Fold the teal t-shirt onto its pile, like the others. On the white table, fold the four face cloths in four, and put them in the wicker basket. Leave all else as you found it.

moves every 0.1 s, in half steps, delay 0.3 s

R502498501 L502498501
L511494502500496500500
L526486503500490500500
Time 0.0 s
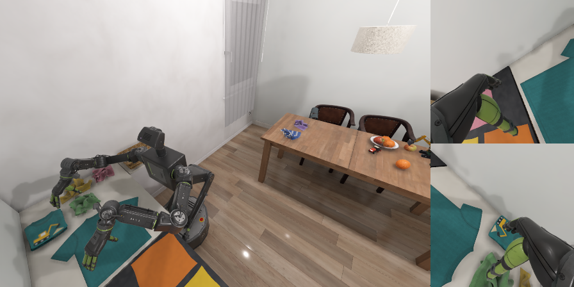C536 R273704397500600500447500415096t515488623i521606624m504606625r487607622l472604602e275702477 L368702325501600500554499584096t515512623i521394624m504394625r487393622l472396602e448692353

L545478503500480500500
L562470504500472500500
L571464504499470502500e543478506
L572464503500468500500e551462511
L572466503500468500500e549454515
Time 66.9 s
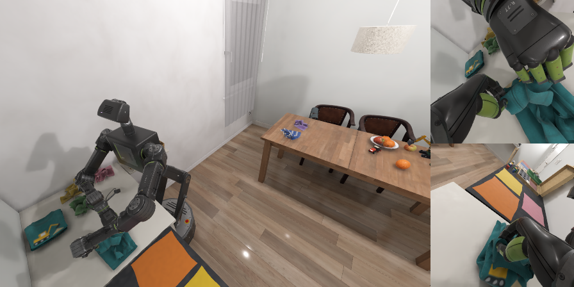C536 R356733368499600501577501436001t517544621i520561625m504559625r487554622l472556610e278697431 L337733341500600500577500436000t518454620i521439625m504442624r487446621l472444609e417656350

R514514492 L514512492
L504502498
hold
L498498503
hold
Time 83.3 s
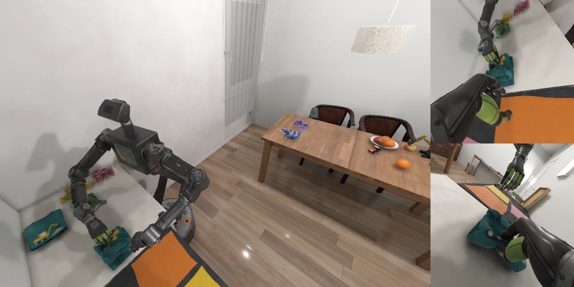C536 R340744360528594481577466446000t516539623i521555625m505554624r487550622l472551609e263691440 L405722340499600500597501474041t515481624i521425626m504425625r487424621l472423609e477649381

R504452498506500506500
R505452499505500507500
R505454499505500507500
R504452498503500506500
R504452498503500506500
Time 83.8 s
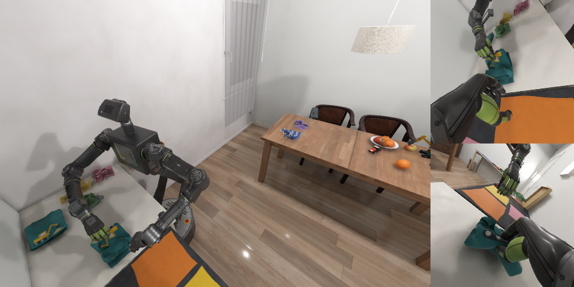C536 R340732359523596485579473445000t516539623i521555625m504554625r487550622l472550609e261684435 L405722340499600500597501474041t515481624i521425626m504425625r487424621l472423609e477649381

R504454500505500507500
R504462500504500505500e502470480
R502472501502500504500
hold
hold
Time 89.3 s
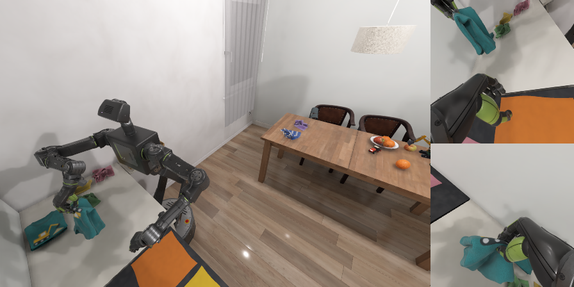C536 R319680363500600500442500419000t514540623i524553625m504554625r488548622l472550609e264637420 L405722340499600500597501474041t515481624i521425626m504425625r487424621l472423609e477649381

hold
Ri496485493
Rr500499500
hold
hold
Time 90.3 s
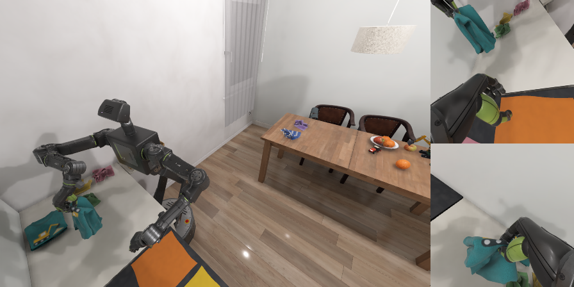C536 R318679364500600500436500424000t510540623i517554625m504554626r488548622l472549609e265634419 L405722340499600500597501474041t515481624i521425626m504425625r487424621l472423609e477649381

hold
hold
hold
hold
hold
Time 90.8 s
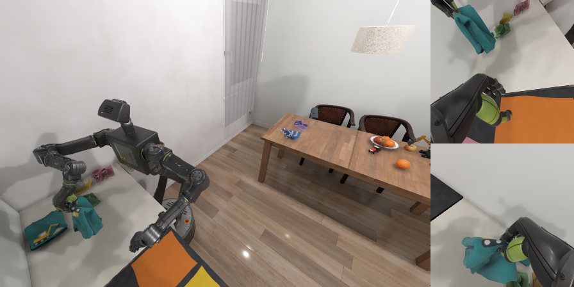C536 R318679364500600500436500423000t510540623i517554625m504554626r488548622l472549609e265634419 L405722340499600500597501474041t515481624i521425626m504425625r487424621l472423609e477649381

hold
hold
hold
hold
hold
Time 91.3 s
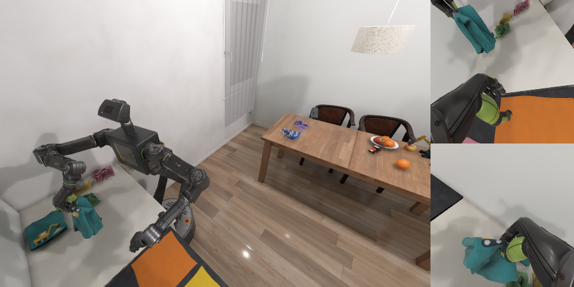C536 R318679364500600500436500423000t510540623i517554625m504554626r488548622l472549609e265634419 L405722340499600500597501474041t515481624i521425626m504425625r487424621l472423609e477649381

hold
hold
hold
hold
hold
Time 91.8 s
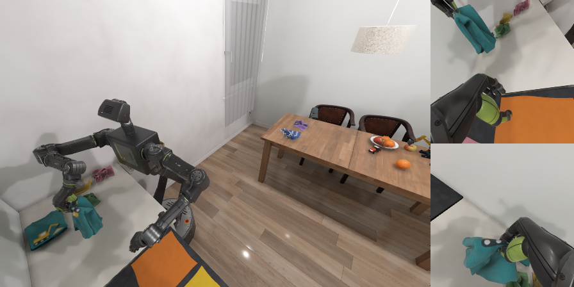C536 R318679364500600500436500423000t510540623i517554625m504554626r488548622l472549609e265634419 L405722340499600500597501474041t515481624i521425626m504425625r487424621l472423609e477649381

hold
hold
B501499497
B507496486
B516490468
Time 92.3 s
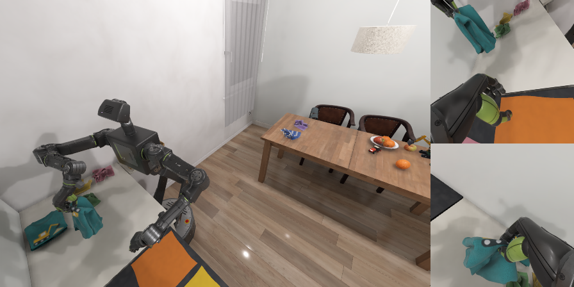C536 R318679364500600500436500423000t510540623i517554625m504554626r488548622l472549609e265634419 L405722340499600500597501474041t515481624i521425626m504425625r487424621l472423609e477649381

B524484452
L488498497499500497500 B527482445
B526483447
B521487459
B512492477
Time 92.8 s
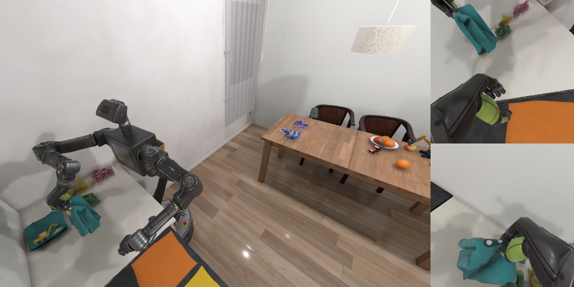C536 R305679366499600500429499429000t510540623i517554625m504554626r488548622l472549609e256634425 L390722334499600500594501466041t515481624i521425626m504425625r487424621l472423609e463649369

hold
R513492505
hold
hold
hold
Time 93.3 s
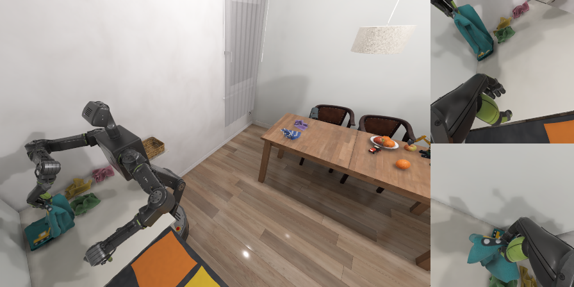C536 R281680369500600500421500438000t510540623i517553625m504554626r488548622l472549609e243634434 L362722327500600500589500454041t515481624i521425626m504425625r487424621l472423609e442649354

hold
hold
hold
hold
hold
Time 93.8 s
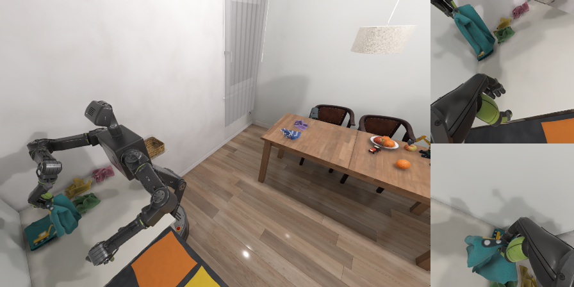C536 R282680369500600500421500438000t510540623i517553625m504554626r488548622l472549609e243634434 L363722327500600500589500455041t515481624i521425626m504425625r487424621l472423609e442649353

hold
hold
hold
hold
hold
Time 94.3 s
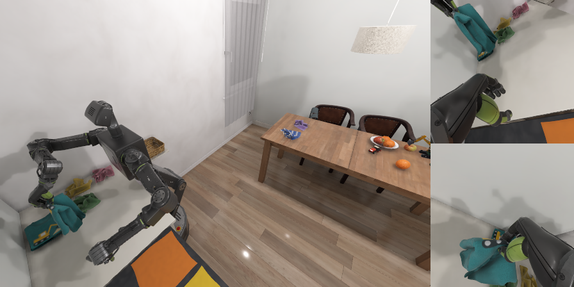C536 R283679369500600500421500438000t510540623i517553625m504554626r488548622l472549609e243634434 L363722328500600500589500455041t515481624i521425626m504425625r487424621l472423609e442649354

hold
hold
hold
R487498506500504500500
R475498511500510500500e492486514
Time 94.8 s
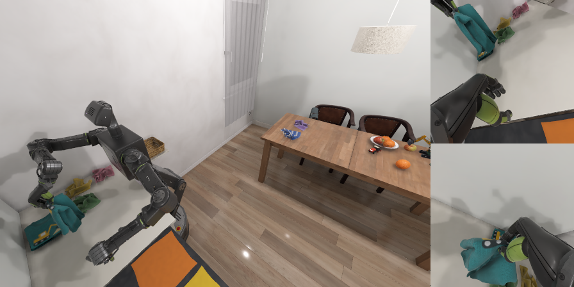C536 R283679369500600500421500438000t510540623i517553625m504554626r488548622l472549609e243634434 L363722327500600500589500455041t515481624i521425626m504425625r487424621l472423609e442649354

R460498516500518500500e491474520
R452496519500522500500e490478522
R447496520500524500500e488480525
R445498519500524500500e487480527
R445498519500522500500e488484525
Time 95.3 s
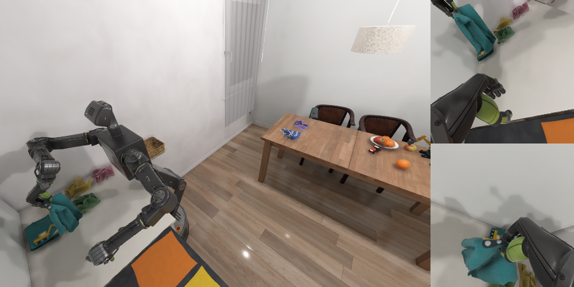C536 R278679370500600500417500444000t510540623i517553625m504554626r488548622l472549609e242631437 L363722327500600500589500455041t515481624i521425626m504425625r487424621l472423609e442649354

R445498519500522500500
R447498520500524500500
R447498520500524500500
R447498520499524502500e492488521
R445498519499524502500e496476523
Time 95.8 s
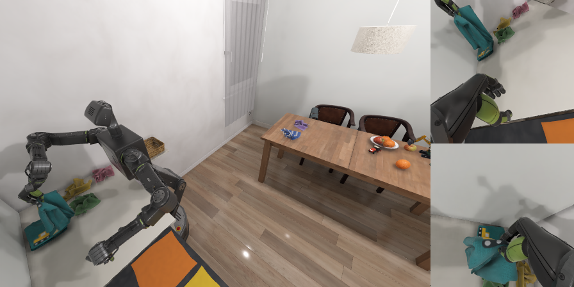C536 R263679375500600500407500463000t510540623i517553625m504554626r488548622l472549609e238628444 L363722327500600500589500455041t515481624i521425626m504425625r487424621l472423609e442649354

R447496520500524500500e495484520
R447496520500522500500
R447498520500522500500
R444500521500524500500
R449500521500524500500
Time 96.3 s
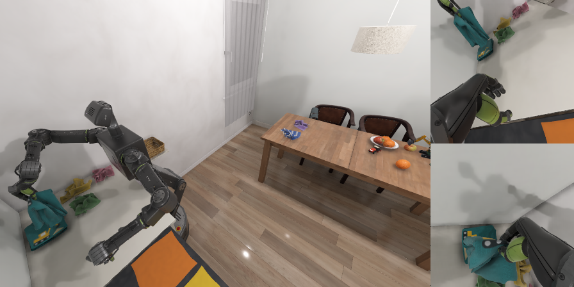C536 R249679379500600500401500485000t510540623i517553625m504555626r488548622l472549609e235625450 L363722328500600500589500455041t515481624i521425626m504425625r487424621l472423609e442649354

R450500522499524502500
R454500524496524502500e497492512
R454502524496526502500e500480516
R455502525496526502500e499486513
R455504525496526502500
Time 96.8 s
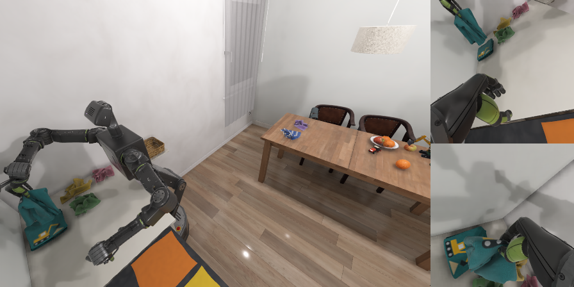C536 R235680384500600500400500506000t510540623i517553625m504555626r488548622l472549609e233627455 L363722327500600500589500455041t515481624i521425626m504425625r487424621l472423609e442649354

R455504525496526502500
R454506527497526501500
R455504525497526501500
R455504525495526501500
R455504525495526501500
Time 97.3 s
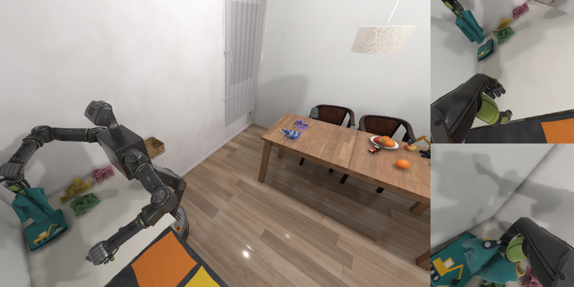C536 R223681390497600497405499530000t510540623i517553625m504555626r488548622l472549609e232625459 L363722327500600500589500455041t515481624i521425626m504425625r487424621l472423609e442649354

R457504526496524502500
R465502521498520503500e499500506
R475500515499514502500
R488498509497508501500
hold
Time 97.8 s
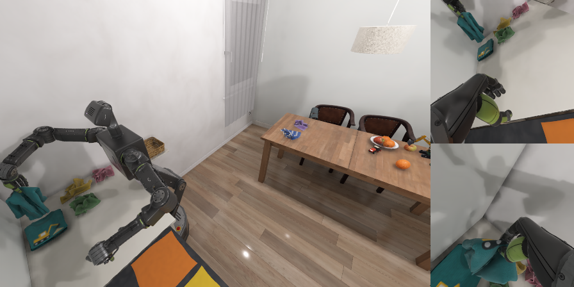C536 R211683396495600494414499551000t510540623i517553625m504555626r488548622l472549609e230628462 L363722328500600500589500455041t515481624i521425626m504425625r487424621l472423609e442649354

R501498503500500500500
hold
hold
hold
hold
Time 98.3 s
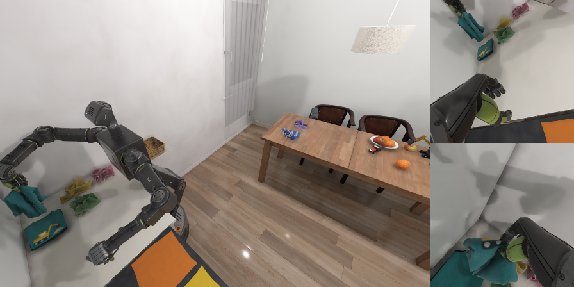C536 R207683398494600493418499557000t510540623i517553625m504555626r488548622l472549609e230628463 L363722328500600500589500455041t515481624i521425626m504425625r487424621l472423609e442649354

hold
hold
hold
hold
hold
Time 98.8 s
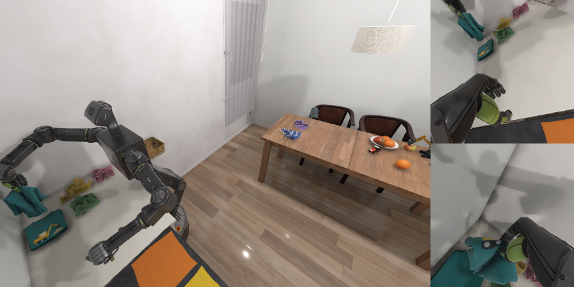C536 R207683397494600493418499557000t510540623i517553625m504555626r488548622l472549609e230628462 L363722328500600500589500455041t515481624i521425626m504425625r487424621l472423609e442649354

hold
hold
hold
hold
hold
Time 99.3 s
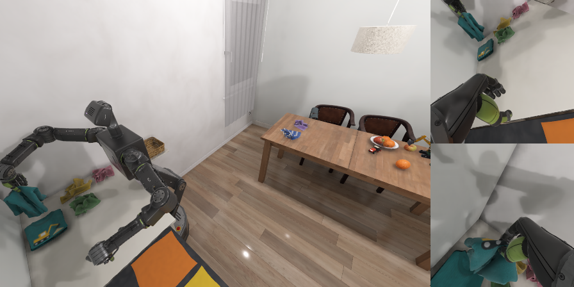C536 R207683397494600493418499557000t510540623i517553625m504555626r488548622l472549609e230628462 L363722328500600500589500455041t515481624i521425626m504425625r487424621l472423609e442649354

hold
hold
hold
hold
hold
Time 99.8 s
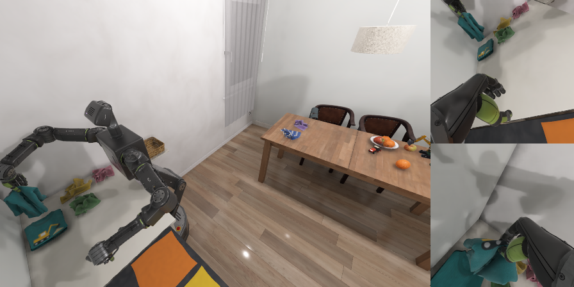C536 R207683397494600493418499557000t510540623i517553625m504555626r488548622l472549609e230628462 L363722328500600500589500455041t515481624i521425626m504425625r487424621l472423609e442649354

hold
hold
hold
hold
hold
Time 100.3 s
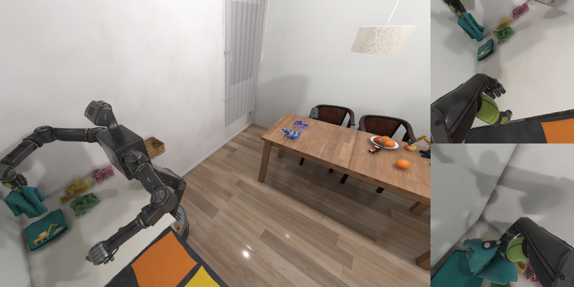C536 R207683397494600493418499557000t510540623i517553625m504555626r488548622l472549609e230628462 L363722328500600500589500455041t515481624i521425626m504425625r487424621l472423609e442649354

hold
hold
hold
hold
hold
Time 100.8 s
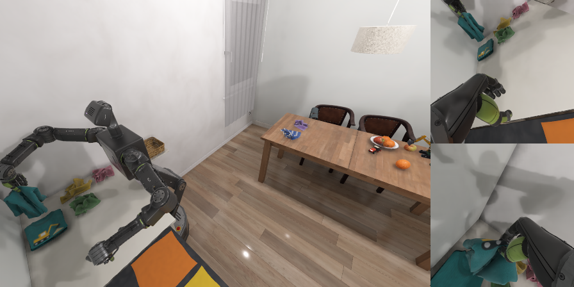C536 R207683397494600493418499557000t510540623i517553625m504555626r488548622l472549609e230628462 L363722328500600500589500455041t515481624i521425626m504425625r487424621l472423609e442649354

R494500506499500497500
R487504511
R480510518499500495500
R474514524497500494500
R472514525497500494500
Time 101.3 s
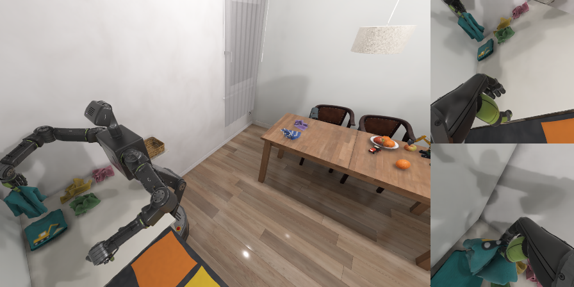C536 R207683398495600493418500557000t510540623i517553625m504555626r488548622l472549609e230628463 L363722327500600500589500455041t515481624i521425626m504425625r487424621l472423609e442649354

R472512525498500492500
R474512524498500492500
R475516523499500495500
R485524514499500497500
R494530506
